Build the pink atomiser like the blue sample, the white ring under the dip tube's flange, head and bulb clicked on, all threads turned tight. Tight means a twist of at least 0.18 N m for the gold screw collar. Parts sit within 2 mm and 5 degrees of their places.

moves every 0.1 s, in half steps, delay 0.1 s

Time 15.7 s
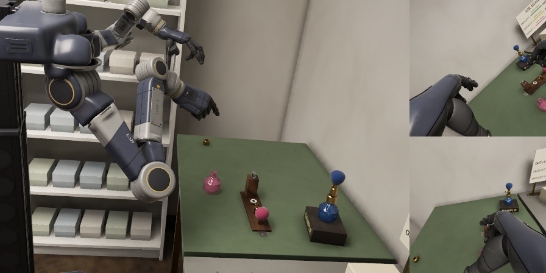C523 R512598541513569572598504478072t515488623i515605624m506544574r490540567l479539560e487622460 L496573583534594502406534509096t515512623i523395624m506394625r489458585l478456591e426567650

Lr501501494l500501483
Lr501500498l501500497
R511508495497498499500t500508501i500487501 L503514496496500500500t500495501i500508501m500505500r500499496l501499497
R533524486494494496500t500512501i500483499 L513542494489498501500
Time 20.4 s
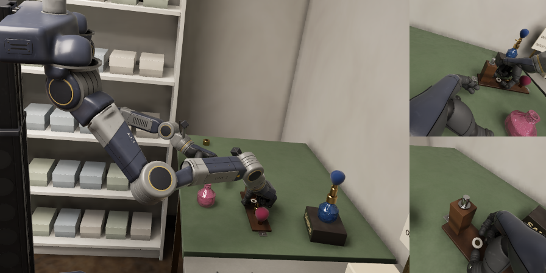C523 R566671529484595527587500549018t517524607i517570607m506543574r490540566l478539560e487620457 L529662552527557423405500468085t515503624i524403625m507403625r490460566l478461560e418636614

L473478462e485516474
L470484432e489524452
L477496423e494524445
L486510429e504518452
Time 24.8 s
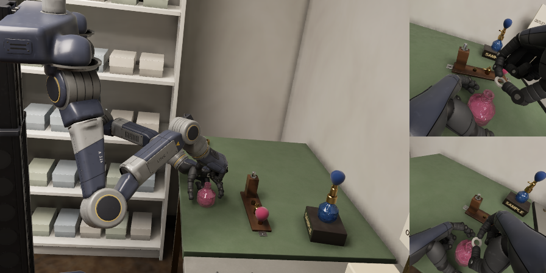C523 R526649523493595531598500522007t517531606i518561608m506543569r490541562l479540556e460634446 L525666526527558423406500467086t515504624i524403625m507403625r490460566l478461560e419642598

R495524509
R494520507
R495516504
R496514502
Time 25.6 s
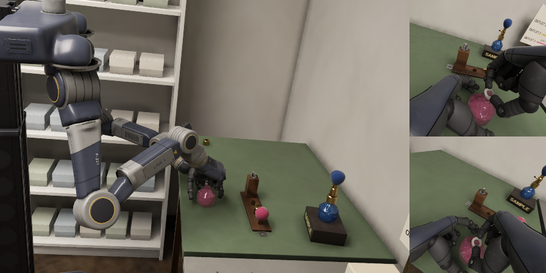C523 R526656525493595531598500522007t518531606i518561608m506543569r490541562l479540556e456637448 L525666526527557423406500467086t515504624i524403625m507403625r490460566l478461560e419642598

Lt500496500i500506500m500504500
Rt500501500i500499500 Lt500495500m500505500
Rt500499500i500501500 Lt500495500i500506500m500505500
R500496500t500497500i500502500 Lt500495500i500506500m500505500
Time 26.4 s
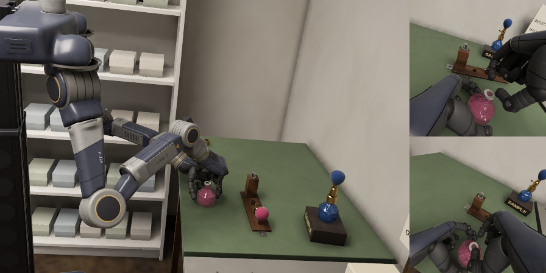C523 R527650525493595531598500521014t517526606i517566608m506543569r490541562l479540556e459635447 L525666526527557423406500467065t515494624i524415625m506412625r490460566l478461560e419642598

R572474535502506499500m500500504 Lt500496500i500505500m500505500
R585482544502508499500i500501500r500500502l500500502 L498502501t500496500i500501500m500505500
R588490547502510499500m500500502 Lt500496500i500499500m500505500
R589498544504512498500e564460543 L498502501t500501500m500505500
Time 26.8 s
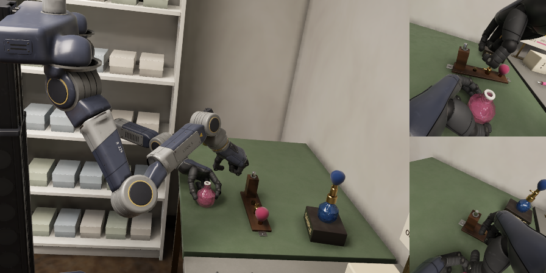C523 R546645535495595532599501515019t517523606i517571608m506543574r490541565l478540558e481625453 L525666526527557423406500467056t515490624i524418625m506419625r490460566l478461560e419642598

R586508541504510498500r500499501l500499501e555462542 L498502501t500499500i500501500m500501500
R580518538502508499500 Lt500487499i499507500m500505499r500500499l501500499
R556528525501506497500 L497500499t501474496i499513499m499510497r500500497l501500497
R528534513501504497500 Lt502467493i499516498m499515496
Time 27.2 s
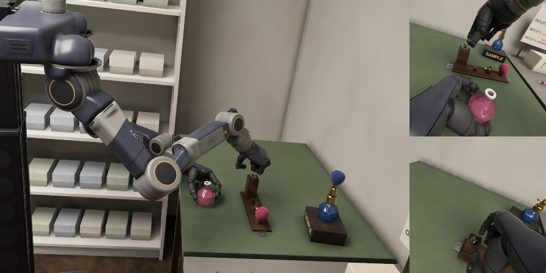C523 R562647542496594533600501509019t517523606i517571608m506543574r490540566l478539559e490619461 L525667526527558423406500467054t516489624i523420625m507420625r490460566l479461559e419642598

R509532505 Lr500500497
R500522500 Lt502467493i499517497m500517496r500500497l501500497
R497512499
Lr500500497
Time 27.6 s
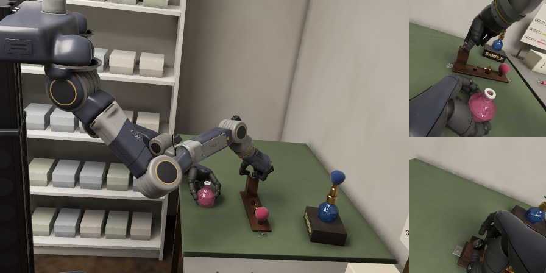C523 R565653544497594534600500508019t517523606i517571608m506543574r490540566l478539559e490619464 L525667526527558423406500467052t515487624i524420625m507420625r490460562l479461556e419642598

Lr500500497l500500498
hold
R499498498t501504500i501495500 Lr500499497l500500498
Rt501505500
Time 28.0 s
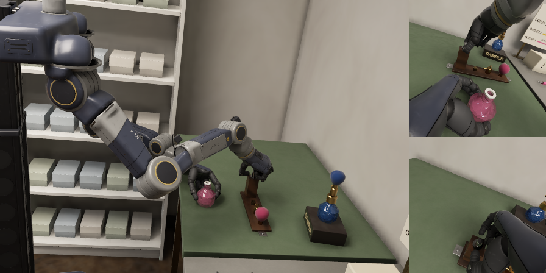C523 R565654544497594534600500508019t517523606i517571608m506543574r490540566l478539559e490620464 L525667526527558423406500467052t515488624i524421625m507421625r491460559l479461553e419642598

R498496496i501495500
Ri500495500 Lr499499499l500499499
Ri500495500
Rt500501500i500495500
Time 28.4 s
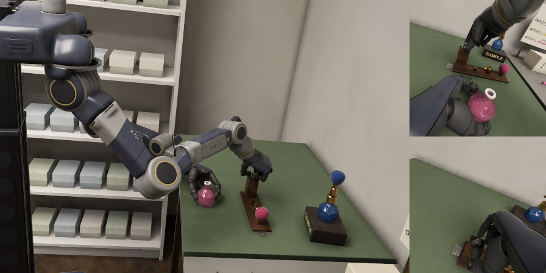C523 R565653543497594534600500508010t518528606i518563608m506543574r490540566l478539559e489620463 L525667526527558423406500467052t515488624i524421625m507421625r490459557l479460552e419642598

Rt500503500i501495500 Lr500498499l500499499
Rt500504500i501495500
Rt500504500i501495500
Rt500504500i500495500
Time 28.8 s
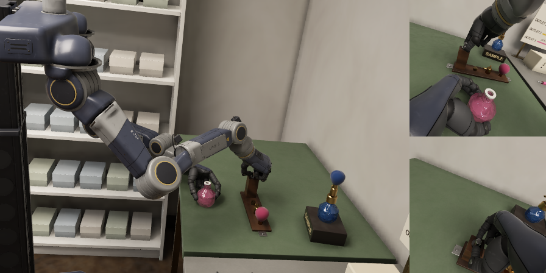C523 R565653543497594534600500508004t518532607i519557608m506543574r490540566l478539559e489620463 L525667526527558423406500467052t515488624i524421625m507421625r490457556l478459551e419642598

Rt500502500i500497500
Rt500501499i500498498
Rt501503497i501496496m500500497r500500498l501500498
Rt501505497i501494496r500500497
R498496501m500500497l501501497
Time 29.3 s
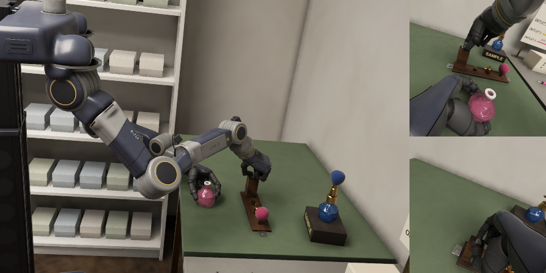C523 R565653543497594534600500508002t518533606i519556608m506543574r490540565l478539559e490620463 L525667526527557423406500467052t515488624i524421625m507421625r490457556l478459551e419642598

R498482501t500505498i502493497m500500497r500500497
R498462501i501493497m500500497r500500497l501500498
R497438499m500500497l500500498e521474497
R497420499m500500497r500500497l500500498e525466497
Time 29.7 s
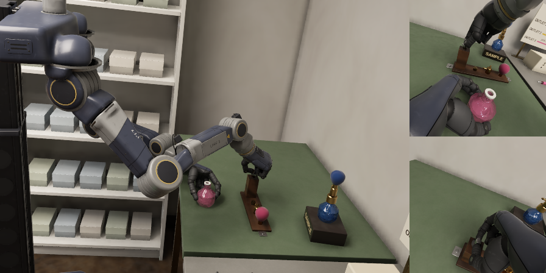C523 R565648543497594534600500508001t518534606i519556608m507543569r491540561l479540556e492617463 L525667526527557423406500467052t515488624i524421625m507421625r490457556l478459551e419642598

R495420498e523468498
R487432495m500500497r499500497l500501498e515476495
R464450484e500494482
R442464474501500497500m500500497r500501498l500501498e483510468
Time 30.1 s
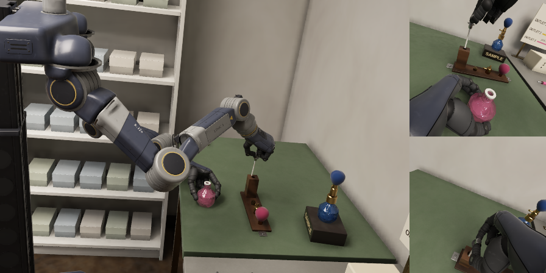C523 R564634543497594534600500508001t518534606i518556608m507544566r491540559l479540554e495612462 L525666526527557423406500467052t515488624i524421625m507421625r490457556l478459551e419642598

R422476466
R412484460499498498500 L497498499500500500500
R408494459499498498500t499505497m500501499r499501499l500501499
R409500461e447538463
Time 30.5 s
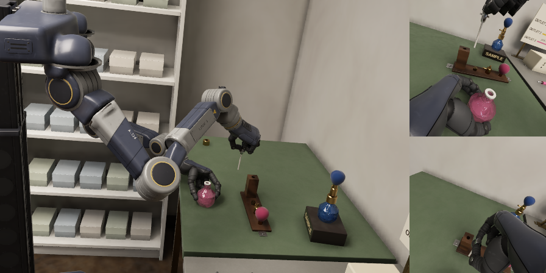C523 R546627534500594534600497508001t518534606i518556608m507544563r491541557l479541552e485620452 L525666526527558423406500467052t515488624i524421625m507421625r490457556l478459551e419642598

R414510463499498498500e444536467
R422516466m500501500r500502499e441538473
R442524476e446534484
R467528487e456526492
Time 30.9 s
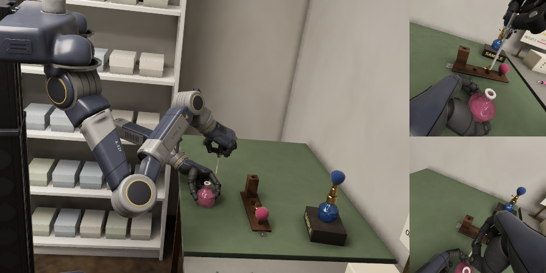C523 R529630527501594534600496509002t517534606i518556608m507545563r490542556l478542551e473627447 L525666526527558423406500467052t515488624i524421625m507421625r490457556l478459551e419642598

R485520496e477514498 Lt504467493l500499500
Re496504500
hold
hold
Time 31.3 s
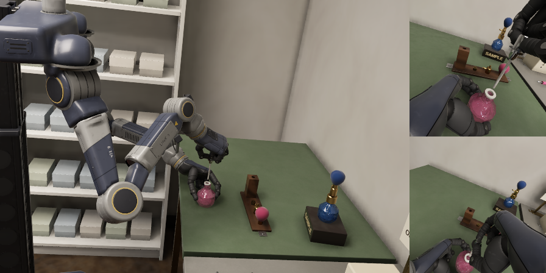C523 R526633525500594534600496509002t517534606i518556608m507545563r490543556l478542551e470629446 L525667526527558423406500467052t516488624i524421625m507421625r490457556l478458551e419642598

R497506499501500497500
R496516497502500495500
R496528500
R496538500
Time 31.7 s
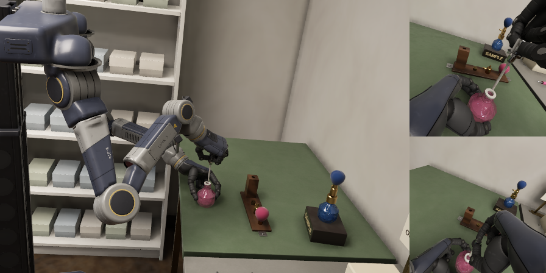C523 R526635525502594535599494509002t517534606i518556608m507545563r490543556l478542551e467631446 L525667526527558423406500467052t516488624i524421625m507421625r490457556l478458551e419642598

R498542501
R498544501e468514502
R497544499e468514502
R497540499e469514504
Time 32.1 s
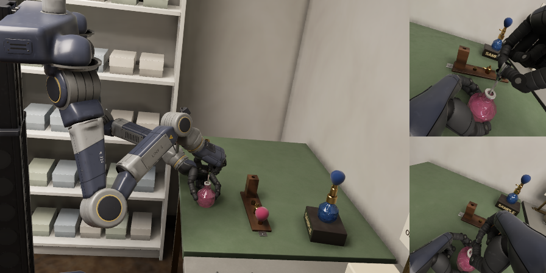C523 R526644525502594535599494509002t517534606i518556608m507545563r490543556l478542551e459635447 L525667526527558423406500467052t516488624i524421625m507421625r490457556l478458551e419642598

R496532502i502492496e476510505
R496524502e484506503
R497518499
R499512498
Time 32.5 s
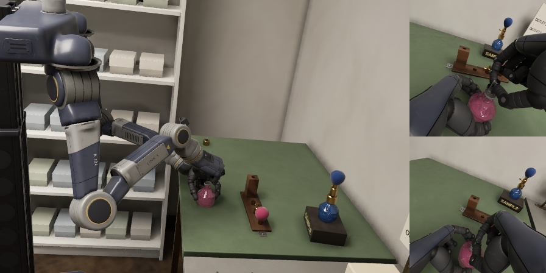C523 R526652525502594535599494509002t517534606i519556609m507545563r490543556l478542551e453638448 L525667526527558423406500467052t516488624i524421625m507421625r490457556l478458551e419642598

R498506501
hold
hold
hold
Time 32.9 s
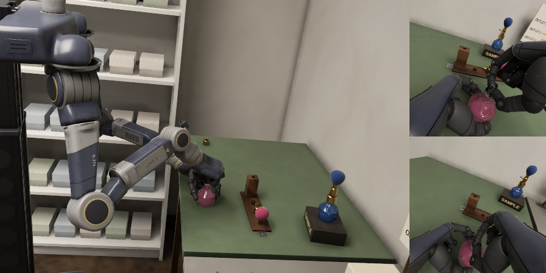C523 R526654525502594535599494509002t517534606i520556609m507545563r490543556l478542551e452638448 L525667526527558423406500467052t516488624i524421625m507421625r490457556l478458551e419642598

hold
Rt500502499i500496498 Lt501483498i499508499m499508498
Rt501500500i500499500 Lt500499500i500501500m500501500
R497500499500498500500t500498500i500501500 Lt500502500i500498500m500499500
R497496499t500497500i500503500 L495496504t500502500i500497500m500497500
R498480501502500499500t500495501i500504499 L490484520t500503500i500496500m500496500
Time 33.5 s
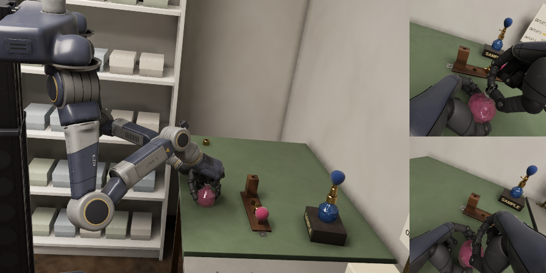C523 R526654525502594535599494510003t518533606i520557609m507545563r490543556l478542551e452638448 L525666526527557423406500467055t515490625i524420625m507420625r490457556l478458551e419642598

R496462497504502498500t499492500i499510499m500499503r500499502l500499501 L485468538t500507500i500493500m500492500r500501502l500501501
R496466482511506499500t499487501i498517499m500499507r500496503l501498505 L481454558501500502500t500512500i500487500m500487500r500503503l501502505
R494482468521508501500t497485507i496522507m500498507r500499505l500499503 L480450569504500503500r500502506l500502503
R492496460528508502500t498483515i497524517m500499507r500499504l501498506 L486456584510500506500t500506500r500501504l501502505
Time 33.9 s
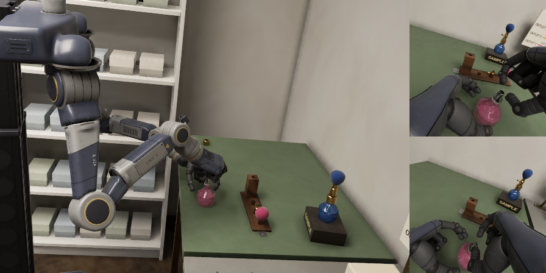C523 R526648523503591540600493507020t517522607i518570608m507544567r490541558l478540554e447639448 L522659536527558423406499467075t515499625i524409625m507409626r490459558l478459554e413642602

R493500457531508501500t501476516i498523516m500500505r500500506e419510501 L493466594516498510500t500501500r500500503l501501504
R496504458531508501500t501483510r500499505e432496479 L499474602519496513500r500500502l501501504
R495506461532508503500r500500504l500500502e448478451 L503480605520494515500r500500502l500500502
R495510461533508504500t499497500i500501500r500500502e464456420 L505484604523494516500r500500502l500500502
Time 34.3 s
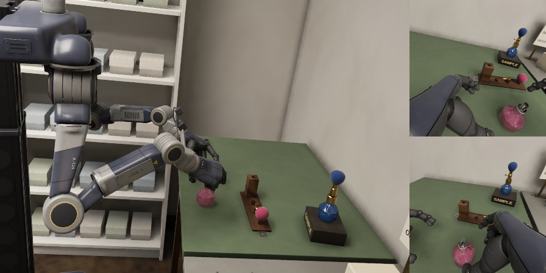C523 R525647516505581558600493500056t516499624i515597625m507544573r490540564l479539558e435640447 L521653554524567430406497465083t515502625i524405625m507405625r490460562l479461558e413638610

R494512459533508504500m500500501e483426389 L505484604525494515500r500500502
R491516458531508505500e496406385 L505486604527494514500r500500502
R493518461529506504500e505410407 L505488604528492513500r500500502
R498520481519506502500e513444448 L505490604528490513500
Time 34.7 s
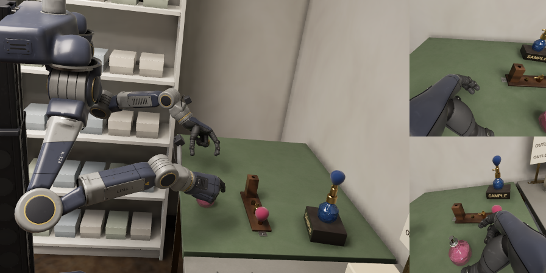C523 R523650506507563577600498492059t515497624i515597625m507544574r490540566l478539559e430620421 L523650581518583447409493458082t515502625i524405625m507405625r490460565l479461560e418628625

R500520504510504502500e519478480 L504492602528488509500
R499512512e514494496 L503492600531486501500
Re504500500 L503494600532486494500
L502498598532488494500
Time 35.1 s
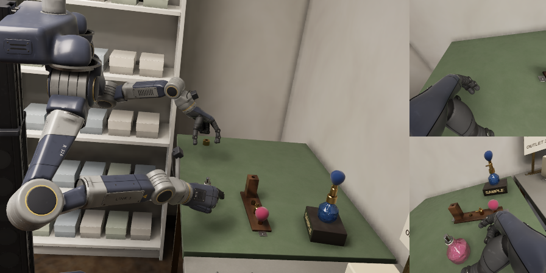C523 R524654506508558581600500490059t515496624i515598625m507544574r490540566l478539559e432617418 L524649604519593469414501449082t515502625i524405625m507405625r490460566l479461560e418623631

L504498598531488501500e498480519
L507500599527488511500e518462529
L508504600521490521500e532452531
L509510600515492526500
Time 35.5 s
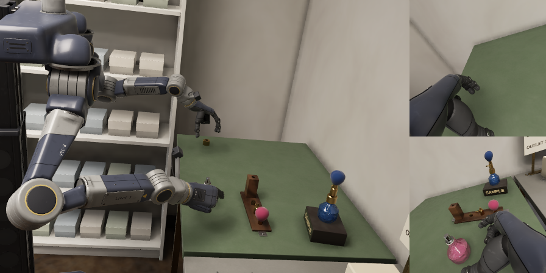C523 R523654506508558581600500490059t515496624i515598625m507544574r490540566l478539559e432617418 L525649625519598489418509443082t515502625i524405625m507405625r490460566l479461560e419618635

L509514593510494526500
R497500499 L506522568509496518500
L501526539506498508500
L498518514504498503500
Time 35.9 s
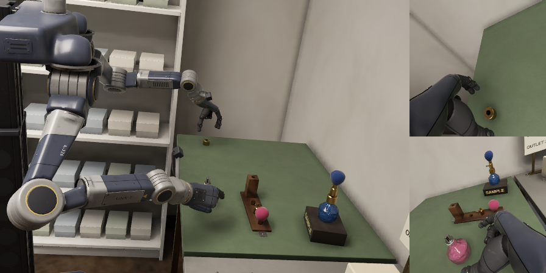C523 R523654507508558581600500490059t515496624i515598625m507544574r490540566l478539559e432617418 L527654645500600499420499440082t515502625i524405625m507405625r490460566l479461560e427610638

hold
L499500498
hold
hold
Rt500499500i501501500m499500504
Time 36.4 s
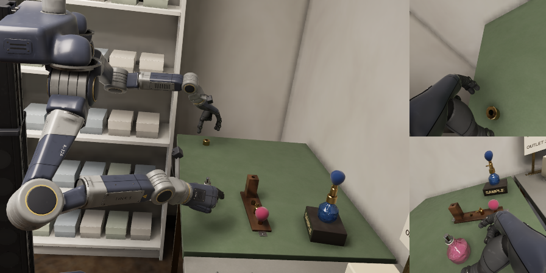C523 R523654506508558581600500490059t515496624i515598625m507544574r490540566l478539559e432617418 L527655647500600500421499439082t515502625i524405625m507405625r490460566l479461560e427610638

Rt500496500i503504500m498505522
Rt500493499i506507499m498528544
Rt500493499i507507499m501554545
Rt500495499m504553529
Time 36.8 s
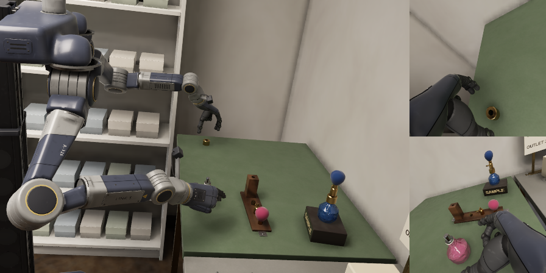C523 R523654506508558581600500490073t515492624i520603625m506555608r490540566l478539559e432617418 L527655647500600500420500439082t515502625i524405625m507405625r490460566l479461560e427610638

Rm501539508
Rm500518500
hold
Rm499503500
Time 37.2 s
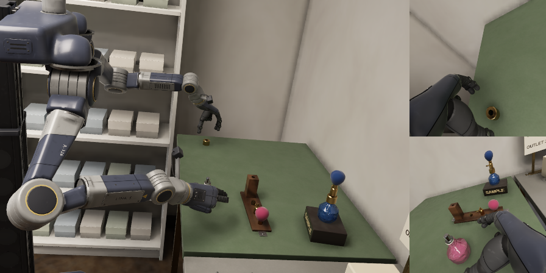C523 R523654506508558581600500490096t515488623i523606624m507606625r490540566l478539559e432617418 L527655647500600500420500439082t515502625i524405625m507405625r490460566l479461560e427610638

hold
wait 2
R499506512502500499500t500508501i500494501m500496500 L497512499t500498500i500504500m500503500
R501516526t500510501i500487501m500488500e512520516 L495524498t500489500i500513500m500512500
R502524537t500509501i500493501 L495534498i500513500
